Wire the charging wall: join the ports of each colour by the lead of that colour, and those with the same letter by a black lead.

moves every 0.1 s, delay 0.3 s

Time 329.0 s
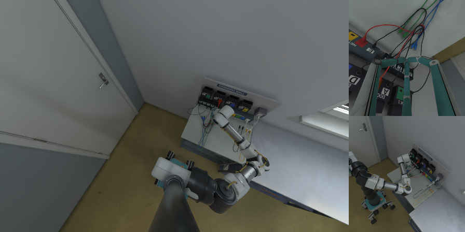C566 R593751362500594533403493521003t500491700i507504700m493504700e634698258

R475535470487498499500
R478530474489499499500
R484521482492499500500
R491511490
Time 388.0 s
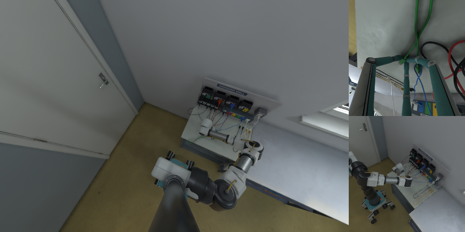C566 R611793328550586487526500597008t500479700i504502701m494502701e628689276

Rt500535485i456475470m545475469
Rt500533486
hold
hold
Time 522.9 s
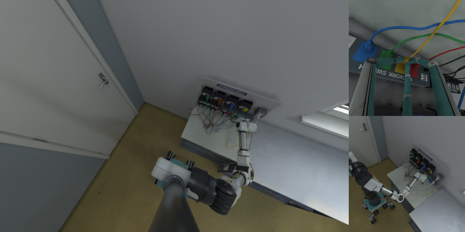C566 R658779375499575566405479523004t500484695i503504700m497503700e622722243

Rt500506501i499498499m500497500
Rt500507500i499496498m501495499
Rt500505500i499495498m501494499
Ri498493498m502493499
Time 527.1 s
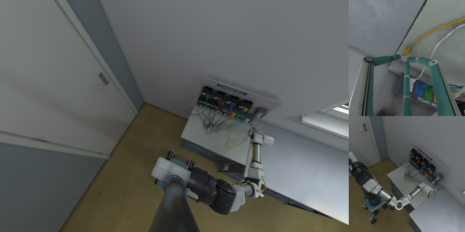C566 R699785339523582553408500539013t500474699i506503699m494503700e630715225

R499515498500503500500
R498513498500503500500
R498508499
hold
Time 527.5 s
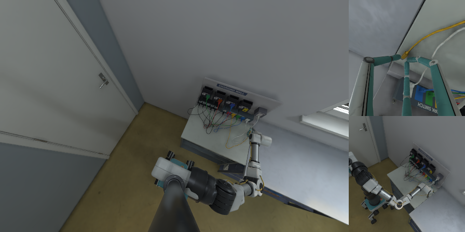C566 R699790338524582552409500542013t500474699i506503699m494503700e628717227

hold
Ri500500501
Ri501500502
Ri502500502
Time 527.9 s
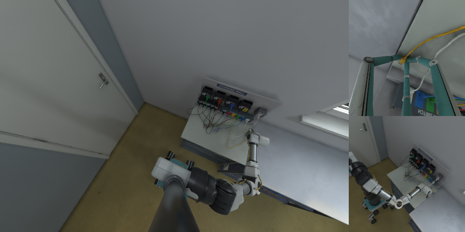C566 R699793338525582551410500544013t500474699i505503699m494503700e627719227

Ri503500502
Rt500502501i498498500m504498500
Rt500504501
Rt500505500
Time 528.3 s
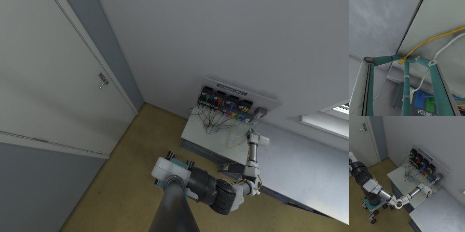C565 R700793338525582551410500544013t500474699i505503700m493503700e627719227

Rt500506500m504499499
Rt500511496i487493494m515493493
Rt500529488i466480479m537480478
R499498500t500542480i450471463m552471462
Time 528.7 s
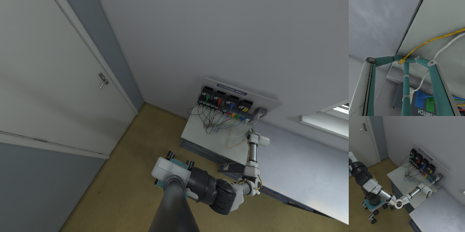C565 R700793338525582551410500544009t500478700i504502700m494502701e627718227

R499490500t500533486i458475471m544476471
R498483500t500531487i459475472
R499479499
R498482498
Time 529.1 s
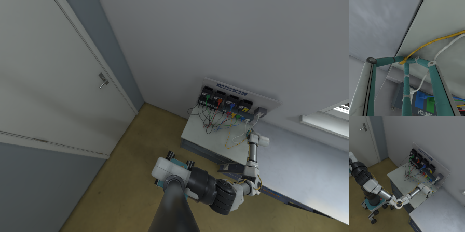C566 R699793338525582551410500544004t500483697i502503699m496502700e627719227

R499488499
hold
hold
hold
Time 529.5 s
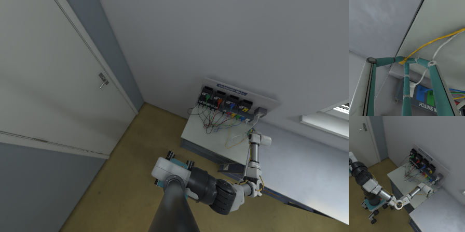C566 R699787338525582551410500544004t500483697i502503699m496502700e629717225

hold
R497487493
R496476485
R495461475501499500500e509487467
R492451470501498500500
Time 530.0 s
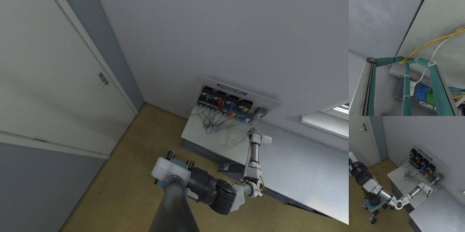C566 R699787338525582551410500544004t500483697i502503699m496502700e629717225

R487445469
R481442471500497501500t500533486i456473469m546474468
R475442475501497501500t500537483i452471464m551471463
R472442478501497501500t500542480i448468458m555469457e510470463
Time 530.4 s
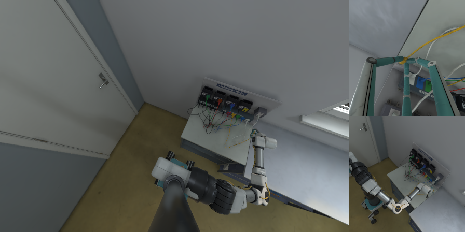C566 R697772329525582552410500543004t500483697i502503699m496502700e632711211

R465447486501497502500t500543478i446467455m557468454
R458452495501496502500
R451463508501495502500
R446473519501495501500t500539482i449467459m555468458
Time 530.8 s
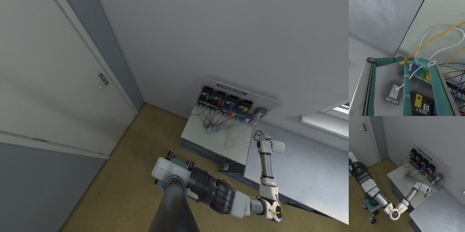C565 R690755322523581553409499541003t500484697i502503699m496502700e635703201

R444481529501495501500t500531487i456471468m547472467
R447486535501496501500t500528489i460474472m544475471e498517527
R458492544501496502500e497523541
R472497552501497502500
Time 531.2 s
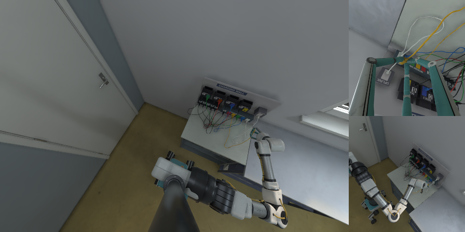C565 R673743325519581556407497536004t500485696i501504699m495503700e637698197

R487501558501497501500
R497503558
R501504548
R502503535
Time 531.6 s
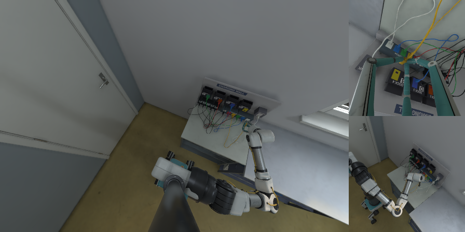C565 R660741343515581557405495532004t500484697i501504699m495503700e636707215

R501501519
R500499508501500500500
hold
hold
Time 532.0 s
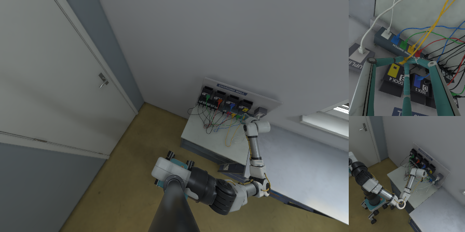C566 R661743357514581557405495531004t500484697i502504699m495503700e634709228

hold
R505499509499496502500
R510498519498493504500
R513497524498493505500
R511497522498495504500
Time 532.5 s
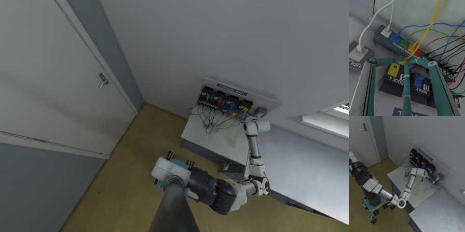C566 R661743357514580558405494531004t500484697i502504699m495503700e634710229

R507497517499497502500
R504497512
R502498508
hold
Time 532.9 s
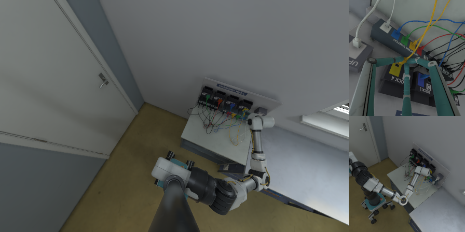C566 R664743364506582557404490524004t500484697i502504699m495503700e635707237

Ri459474472
R499498500t500532487i457472469m546473468
Rt500531488i458473470m546474469
Rt500534485i454471466m549472465
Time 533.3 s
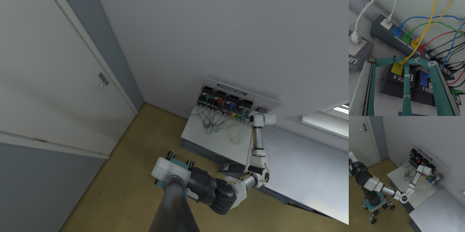C566 R666742367505583556403490523004t500484697i502504699m495503700e635706242

R499498500501500500500t500540481i448467458m555468457
R500498501502500502500t500542479i446466454m557467453
R501498501502500504500i446466455
R502499502502500505500
R501499502502500504500t500541480
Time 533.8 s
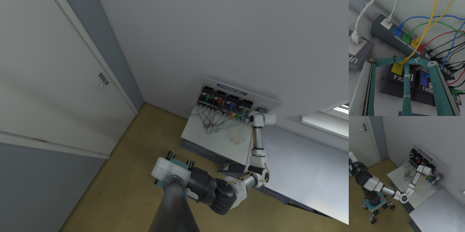C566 R666742367505582557403489523004t500484696i501504699m495503700e635706242

hold
hold
hold
R500497502
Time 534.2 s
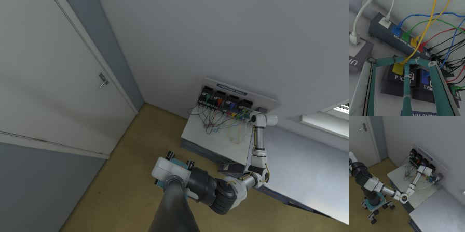C566 R667742368501581558404484523004t500485696i501504699m496503700e635706242

R500496504
R501496506
R501496507
hold
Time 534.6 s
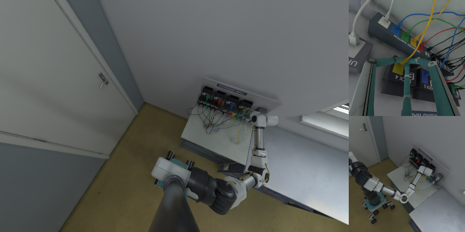C566 R667742368500581559404484523003t500485696i501504699m496503700e635706242

R501497505501500500500
R501497505
hold
hold
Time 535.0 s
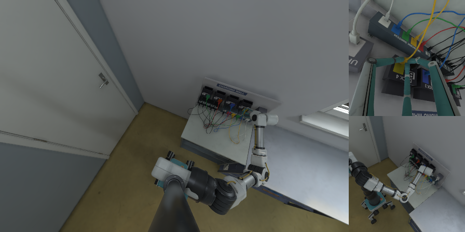C565 R667742370500581558404483523003t500486696i502504699m496504700e635705244

hold
R501496506
R502496507501500500500
R502495509
R503495510
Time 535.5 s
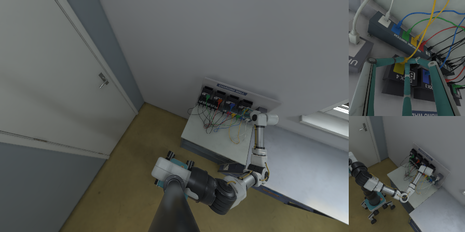C565 R667742370500581558404483523003t500486696i502504699m496504700e635705244

Rm556466454
Ri445465454
R499496504
R497497500
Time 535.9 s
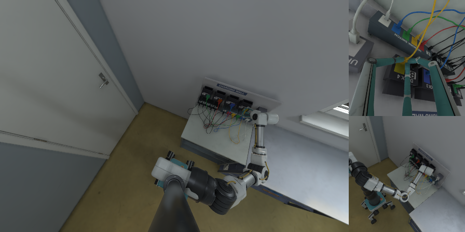C565 R668742371499581558404483523004t500486695i503505699m497504700e635705246

R497498498
hold
hold
hold
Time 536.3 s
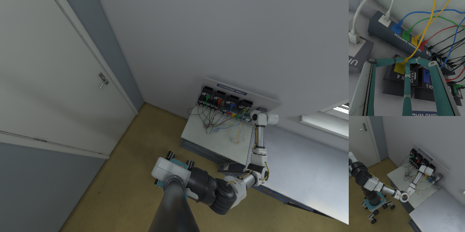C565 R667742370500581559404483523004t500486695i502505699m496504700e634705244

Rt500511496i471480483m530481482
Rt500490500i503499500m498499499
Rt500488500i503499500m498500500
R500498499t500490500
Rt500497501
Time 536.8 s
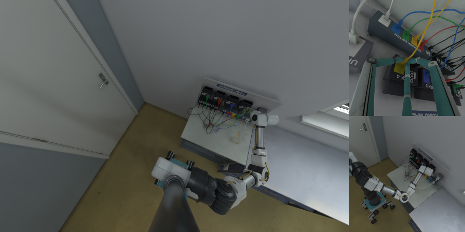C566 R667742370499581559404483523004t500485696i502504699m496503700e634705243

Rt500504502
Rt500506501i500498500m501499499
Ri500497499m502498498
Rt500502500i500496499m503498498
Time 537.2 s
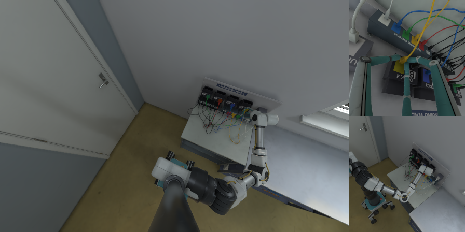C566 R667742370500581559404483523015t500472696i506504700m494504700e635705243

hold
Ri499496499m503498499
Rm503498500
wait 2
R496489494
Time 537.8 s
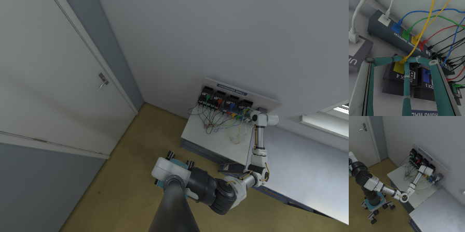C566 R667742370499581559404483523010t500479697i506503699m495503700e635705243

R493480489
R488469478
R483465469t500499500i498502500m499501500e508494473
R480462462t500497501i499503500e509493466
R479461459t500496502
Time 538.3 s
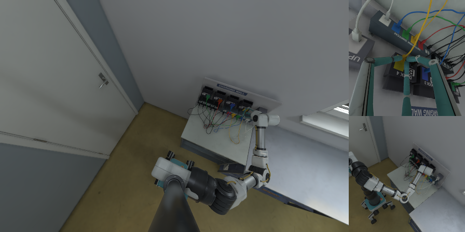C566 R666738367500581559404483523009t500479697i507500699m496502699e635705241

R479461458
R479461458500499501500t500498501
R480464461
R482468466
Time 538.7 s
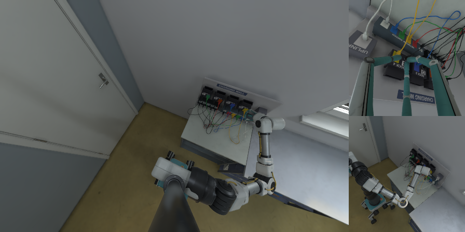C566 R660726355500580560404483523013t500475699i506503699m494503700e638703231

R487479477
hold
R497496497
hold
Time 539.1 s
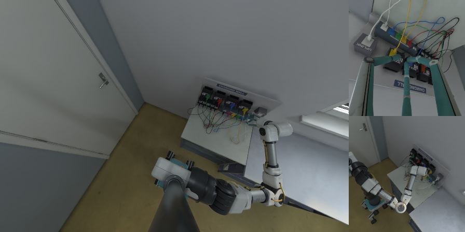C565 R654714342500580560404483523013t500474699i506503699m494503700e642696217

hold
hold
R485502500500502500500t500504500i513508500m487508500
R471507501499504500500t500498500i518511500m482511500
